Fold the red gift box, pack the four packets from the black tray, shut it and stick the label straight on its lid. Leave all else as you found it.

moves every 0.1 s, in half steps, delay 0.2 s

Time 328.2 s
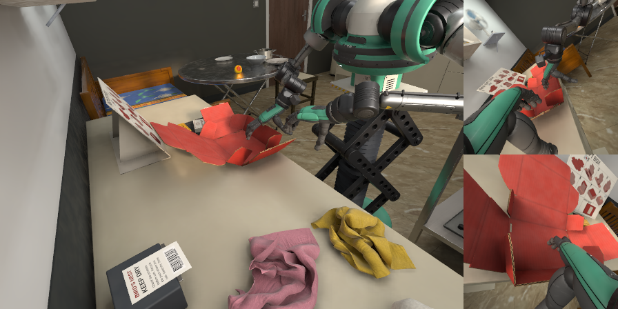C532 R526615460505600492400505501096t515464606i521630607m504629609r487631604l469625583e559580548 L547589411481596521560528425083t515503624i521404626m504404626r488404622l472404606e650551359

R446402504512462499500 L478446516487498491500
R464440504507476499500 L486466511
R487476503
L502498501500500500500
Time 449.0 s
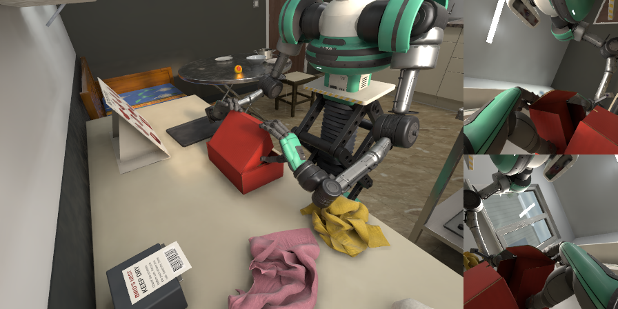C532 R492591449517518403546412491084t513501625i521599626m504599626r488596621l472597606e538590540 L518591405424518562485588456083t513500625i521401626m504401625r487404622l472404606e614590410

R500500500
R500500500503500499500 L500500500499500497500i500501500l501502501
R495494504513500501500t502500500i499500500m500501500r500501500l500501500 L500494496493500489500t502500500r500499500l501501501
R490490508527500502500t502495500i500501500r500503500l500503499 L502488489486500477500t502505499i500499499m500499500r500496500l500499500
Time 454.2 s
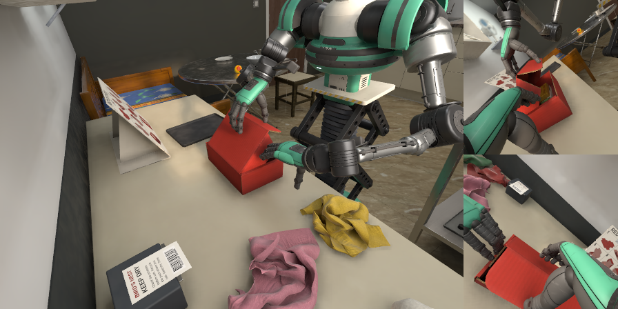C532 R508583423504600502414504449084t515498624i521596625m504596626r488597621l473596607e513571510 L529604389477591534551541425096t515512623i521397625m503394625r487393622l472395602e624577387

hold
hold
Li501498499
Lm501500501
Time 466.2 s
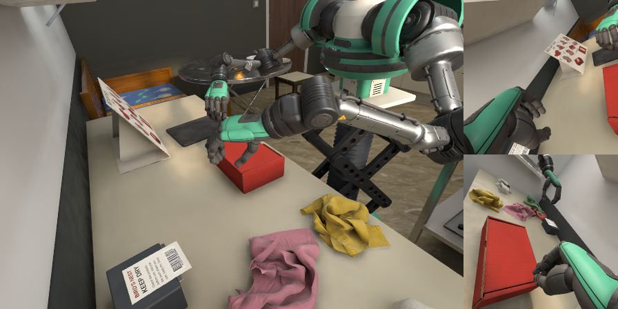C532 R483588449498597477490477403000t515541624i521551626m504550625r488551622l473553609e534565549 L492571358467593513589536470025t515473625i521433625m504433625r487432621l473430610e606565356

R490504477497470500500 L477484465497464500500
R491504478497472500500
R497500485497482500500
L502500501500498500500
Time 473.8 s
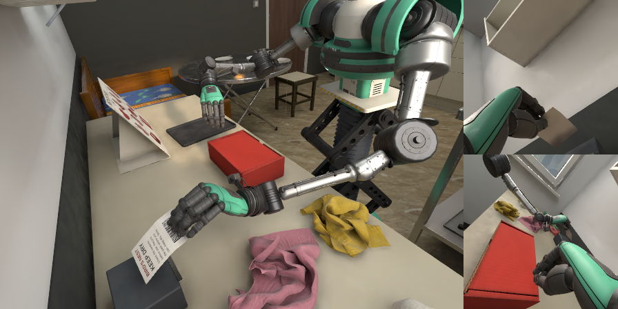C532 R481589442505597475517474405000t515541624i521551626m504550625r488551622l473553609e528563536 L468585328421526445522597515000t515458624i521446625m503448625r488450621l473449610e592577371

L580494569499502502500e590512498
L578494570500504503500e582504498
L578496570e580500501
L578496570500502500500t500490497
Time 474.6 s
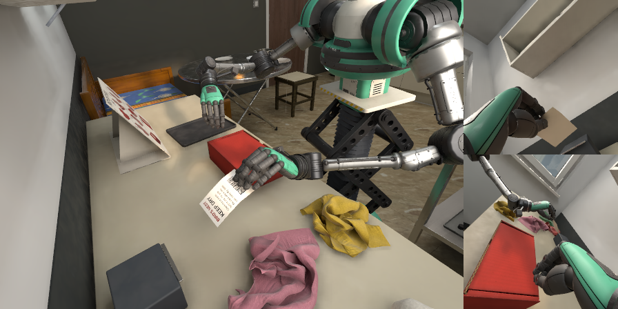C532 R481589442505597474517474405000t515541624i521551626m504550625r488551622l473553609e528563536 L500584356419527448522596514000t515458625i521446625m503448625r488450621l473449610e626580372

L578496570e560476501
L578496570500502500500
L574496572500502500500
L561496582
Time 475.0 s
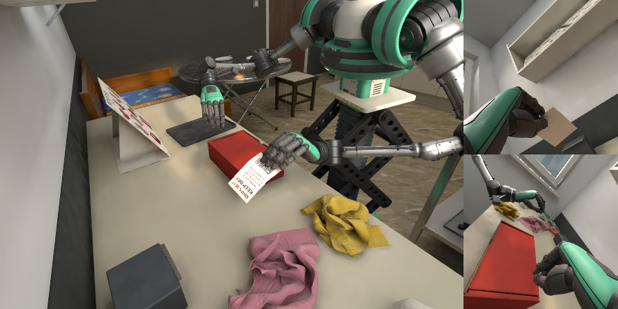C532 R481589442505597474517474405000t515541624i521551626m504550625r488551622l473553609e528564536 L516583371418526450522596514000t515457625i521446625m503448625r488450621l473449610e640577373

L541498592499502502500
L513500598
L487502599
L467504598502500501500e460556565
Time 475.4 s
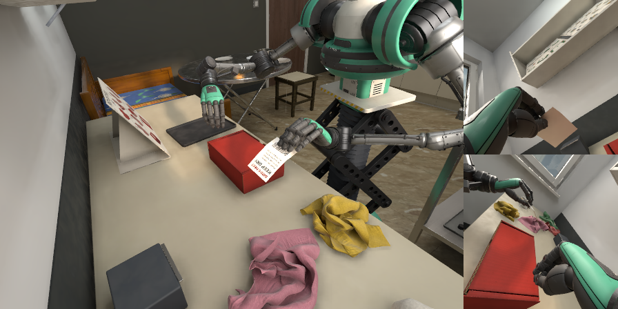C532 R481589442505597475517474405000t515541624i521551626m504550625r488551622l473553609e528564536 L528582388417526451523597513000t515457625i521446625m503448625r488450621l473449610e648575378

L457504598e449554569
L453504598500500500500e444550573
L451504596
L453504595500500500500
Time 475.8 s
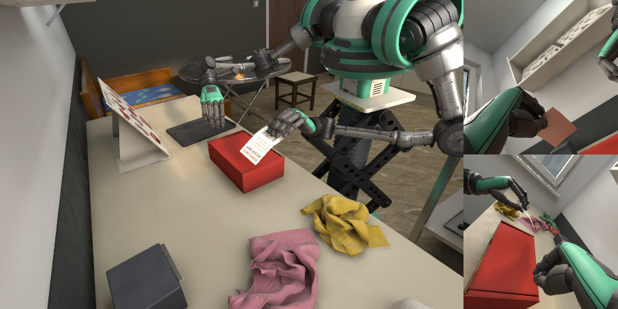C532 R481589442505597475517474405000t515541624i521551626m504550625r488551622l473553609e528563536 L522583406417526450522597514000t515457625i521446625m503448625r488450621l473449610e642586391

L454502593
L460502582
L468502568
L481502541500500500500
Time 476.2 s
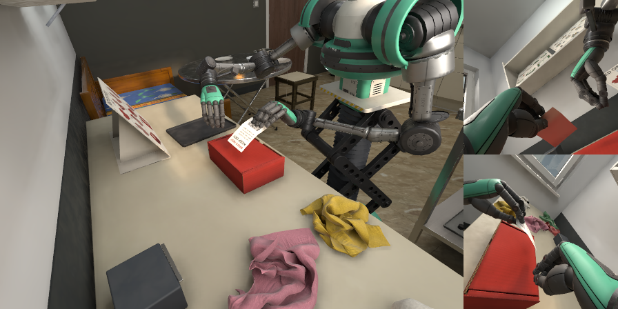C532 R481589442505597475517474405000t515541624i521551626m504550625r488551622l473553609e528563536 L511584428418526449522597514000t515457625i521446625m503448625r488450621l473449610e630594408

L493500515
hold
L501498498500502500500t499491496m501506497
L498502499498502499500
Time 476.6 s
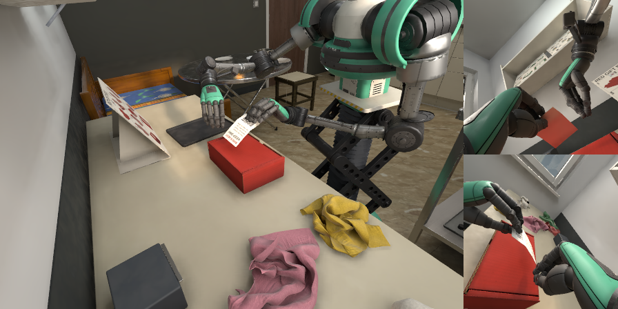C532 R481589442505597474517474405000t515541624i521551626m504550625r488551622l473553609e528563536 L508584435418526449522597514000t515457625i521446625m503448625r488450621l473449610e624595415

L490510497495504496500
L481518495489508494500e488500476
L478522493486510492500
L479524494486510492500
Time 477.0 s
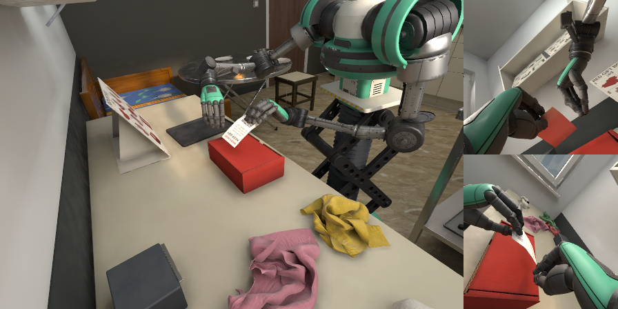C532 R481589442505597474517474405000t515541624i521551626m504550625r488551622l473553609e528563536 L507585435418526450523597512000t515458624i521446625m504448625r488450621l473449610e624595414

L487524497492506491500
L497520500498504493500
L503518502503502492500
R502500497 L506518502506500492500
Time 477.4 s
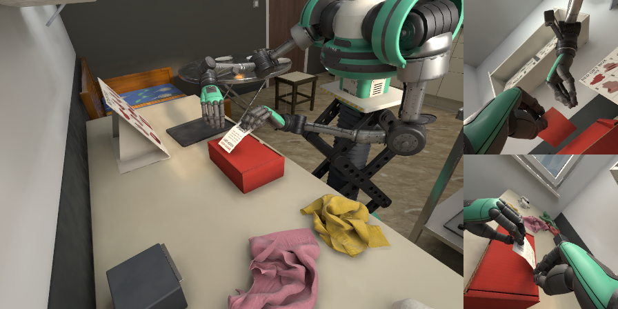C532 R481589442505597475517474405000t515541624i521551626m504550625r488551622l473553609e528563536 L503591434416527452530595502000t515458624i521446625m504448625r488450621l473449610e622595410

R511508479502496501500 L508518503507498490500e506500502
R522516459504492501500 L508518503506500489500e504500495
R527520448504492501500 L508518503506500489500e504500495
R529520446504492501500 L508516503506500489500e505500496
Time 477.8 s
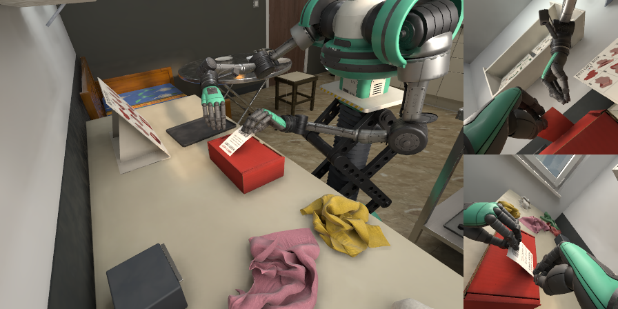C532 R483591439505597475519475405000t515541624i521551626m504550625r488551622l473553609e528564535 L504595434418534454536593506000t515458624i521446625m504448625r488450621l473449610e624595411

R527522448504492501500 L505510504506500492500e502500497
R525522451503492502500 L503504502502500497500e501500498
R516524469
R506530489
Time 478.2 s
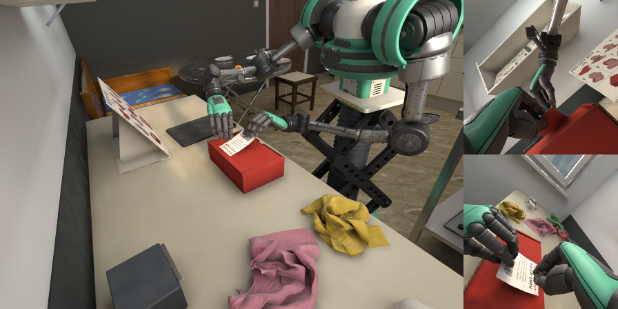C532 R488595428506598479525478406000t515541624i521551626m504550625r488551622l473553609e527564526 L505598435420541455541591509000t515458624i521446625m504448625r488450621l473449610e624595410

R500534500500500500500
R500532500
R502520501
Rt501508498i499494498m500498500
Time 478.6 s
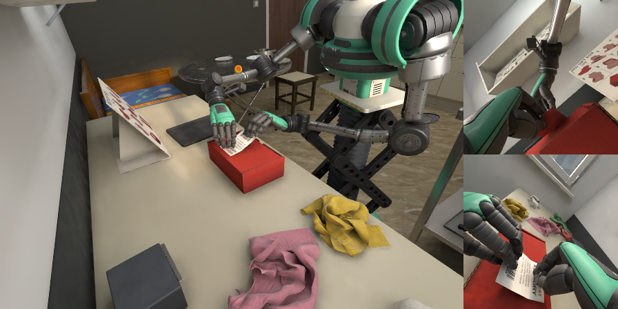C532 R489602426505598480526479406000t515541624i521551626m504550625r488551622l473553609e528566523 L506598435420541455541591509000t515458624i521446625m504448625r488450621l473449610e625595409

Rt502519493i498488495m500495498
R501510498t504528485i498482491m501492495
Rm501492495
R501508498t504522487i499484492m500494496
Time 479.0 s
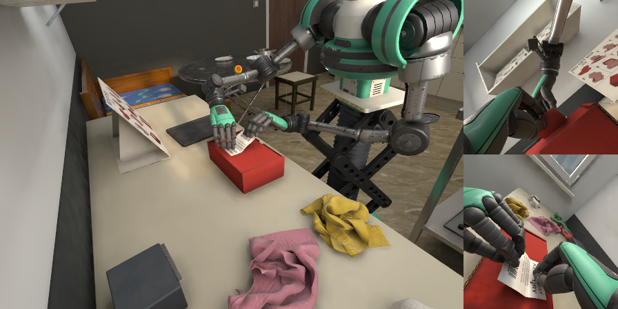C532 R489602426505598479526479406000t514544623i520552626m504549625r488551622l473553609e528566523 L506598435420541455541591509000t515458624i520446625m504448625r488450621l473449610e624595410

Rt504524487i499482492m500493497
L500500497
Rm500494497
Ri500481491
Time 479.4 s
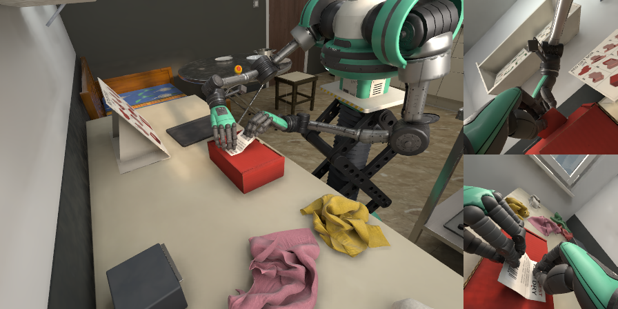C532 R490603426505598479526479406000t515547622i521552626m505548624r488551622l473553609e528566523 L506598435420541455541591509000t515458624i520446625m504448625r488450621l473449610e624595410

Rt505524487i501480491
Rm501494497
R499508502
R499514502
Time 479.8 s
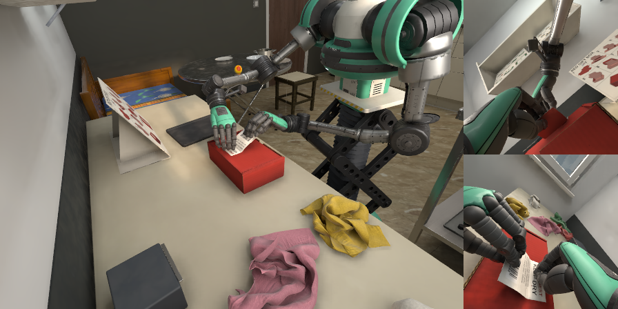C532 R490603426505598479526479406000t514547622i520552626m504548624r488551622l473553609e529566523 L506598435420541455541591509000t515458624i520446625m504448625r488450621l473449610e625595409

R499518502t503517492i500485494m500496499
R499522502
R500524503t505524487i499480491m501494497
R500526503i498481491
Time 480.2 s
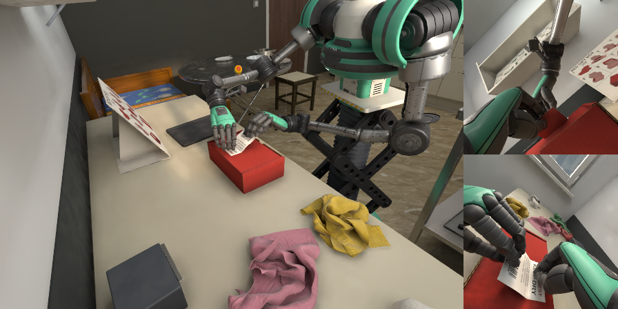C532 R490603426505598478526478406000t514547622i521552626m504548624r488551622l473553609e529567522 L506598435420541455541591509000t515458624i520446625m504448625r488450621l473449610e625595409

hold
hold
hold
Lt500495499i500503499m500503499
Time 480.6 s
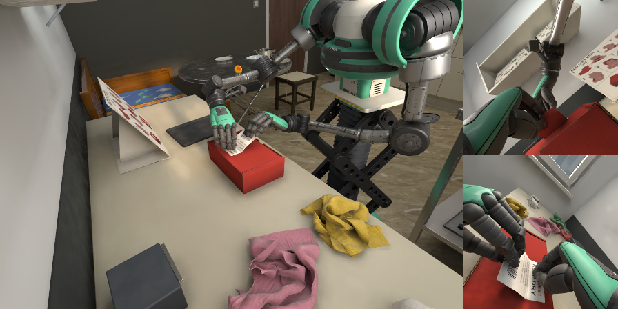C532 R489603425505597478526477406000t515547622i522551626m505547623r488551622l473553609e529567522 L506598435420541455541591509000t515458624i520446625m504448625r488450621l473449610e624595409

R502528504 Lt500499500i500501500m500501500
Lt500501500i500499500m500499500r500499500l500499500
Lt500502500i500498500m500498500r500498500l500498500
Lt500502500i500497500m500497500r500497500l500497500
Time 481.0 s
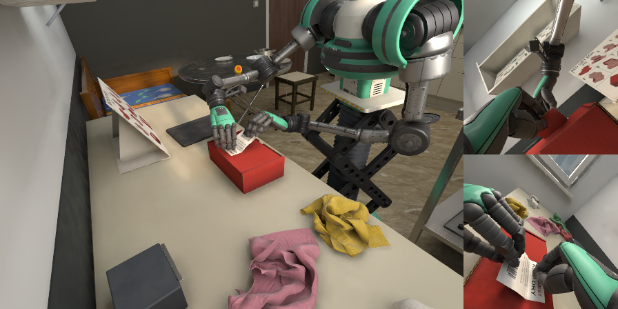C532 R489603425505597478526477406000t515547622i522551626m505547623r488551622l473553609e529567522 L506598435420540455541591509000t515459625i521446625m504448625r488450621l473449610e625595409

Lt500503500i500497500m500497500r500496500l500496500
Lt500508500i500495500m500494500r500492500l500490500
Lt500508499i500497500r500493501l500493500
Lt499508499m500496500l500494500
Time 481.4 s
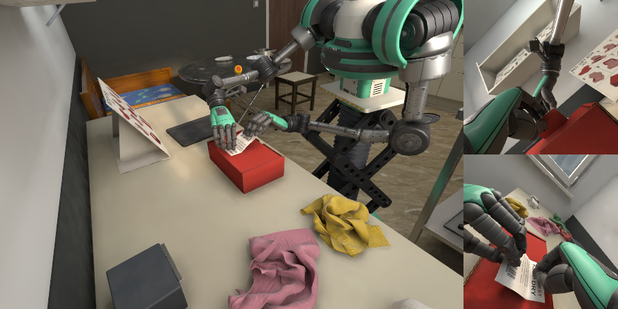C532 R489603425505597478526477406000t515547622i522551626m505547623r488551622l473553609e529567522 L506598435420540455541591509002t515461625i521443625m504445625r488447621l473446610e625595409

Ll500497500
L502498501502500497500r500499500
L511494506504500491500e510498500
L517492511506500489500t499499500e512496497
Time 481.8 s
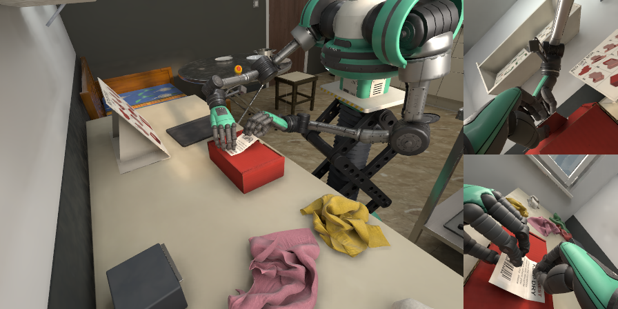C532 R489603425505597478526477406000t515547622i522551626m505547623r488551622l473553609e529567522 L506598435420541455541591509015t516470624i521440625m504440625r488440622l473437610e624595409

L523494513506500489500t499496500e514496495
L525492517504500491500t499494500e516498499
L527492518503502492500t499494499
R495526504 L534488511504502495500t500501499i500493500m500493500r500493500l500493500
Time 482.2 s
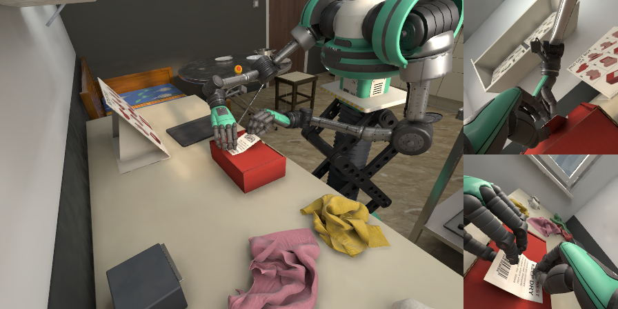C532 R490603425506597478526477406000t515547622i523551625m505547623r488551622l473553609e529567522 L509597436424547456547587512017t515472625i521440625m504439625r488439622l473437610e626595409

L545482494502500497500t501506499i500490500m500491500r500491500l500492500
L546482472r500492500l500492500
L544484453502500497500
L541486443
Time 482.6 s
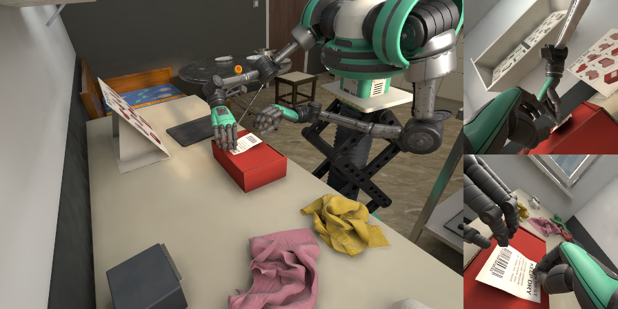C532 R490603425505597478527477406000t515548621i523551626m505548623r488551622l473553609e529567522 L516595437424550458549586513023t514472624i521434625m504434625r488433622l473431610e632593408

L539486442
L539486442501498498500
L541486440501498496500e539462442
L531488453
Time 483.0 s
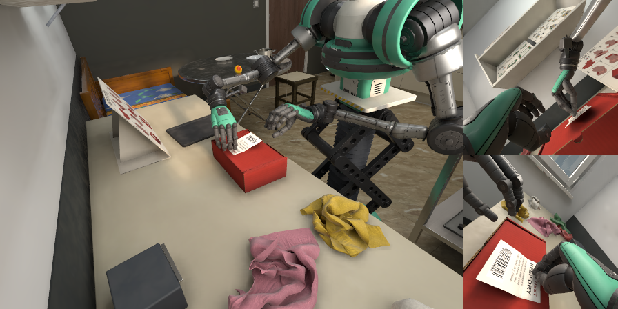C532 R490603425505597478527477406000t515548621i523551626m505548623r488551622l473553609e529567522 L526591426425552459551585514030t515476624i521430625m504430625r488429622l473427610e642588398

R496528505t502516492i498487495m500497499 L513494477
Rt501507496i498492497m499499500 L499500494
Rt500499499i498497499m499501501
Rt500501499i497497499
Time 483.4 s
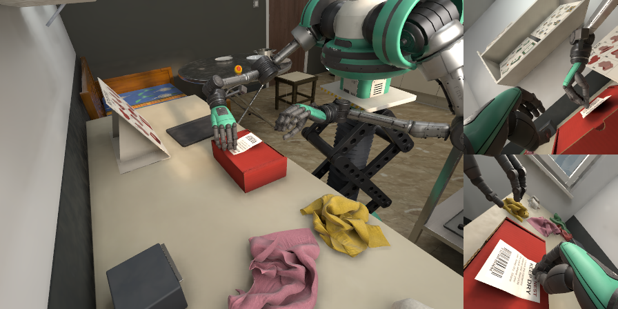C532 R490603425505597478526477406000t515547622i524550626m504548623r488551622l473553609e529567522 L532589418426553459552584515030t515476624i521430625m504430625r488429622l473427610e648582389

Rt502513494i498489495m500498499
Rt504524488i497483492m501494498
L494504498
Rm501495498 L494504498
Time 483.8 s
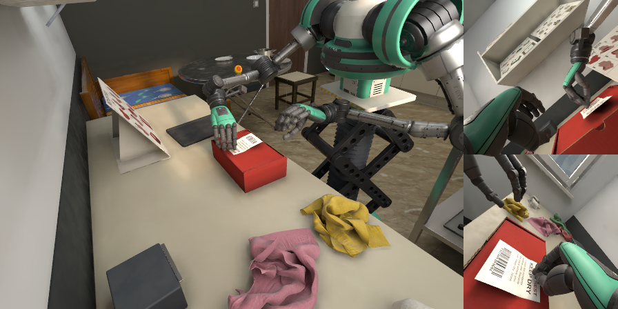C532 R490603425505597478526477406000t514547621i523551626m503548623r488551622l473553609e529567522 L532589418426553458552584515030t515476624i521430625m504430625r488429622l473427610e648582389

Rt505522489i498482492 L494502498
Rm501494497
Ri498482491
R498502499500500500500
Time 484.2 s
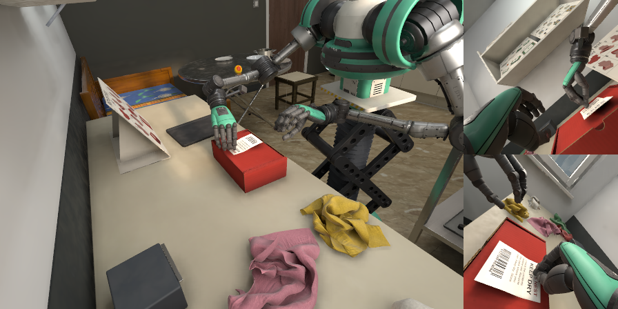C532 R490603425505597478527477406000t513549621i521551626m503548623r488551622l473553609e529567522 L532589418426553458552584515030t515476624i521430625m504430625r488429622l473427610e648582389

R502500504503502500500t505521488i499483492
R514500511504502501500t503513492i498488495m501496499
R543500523t502505496i500492497m501498499
R564500529t501497500i502496499m500500501
